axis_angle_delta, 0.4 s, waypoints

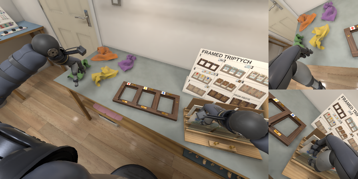R 446 -186 137, 0 0 -100, 99 11 0, 10, tips 16 35 123, 23 61 125, 6 60 125, -10 40 65, -21 39 59. L 423 436 226, -14 -6 -99, -90 -40 15, 96, tips 15 12 123, 21 -106 124, 4 -106 125, -13 -107 122, -28 -104 102. Base. Camera 123 27 614, 62 23 -75, 35 -94 0

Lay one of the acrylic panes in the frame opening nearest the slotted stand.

right position: 0.0 0.0 0.0; rotation: -0.28 -0.87 -0.40 0.1; gripper: 0.0; thumb: -0.1 0.5 0.1; index: 0.1 -0.6 0.0; middle: 0.0 -0.7 0.1; ring: 0.0 0.0 0.1; little: 0.0 0.0 0.1
left position: 0.0 0.0 0.0
base: 0.0 0.0 0.0
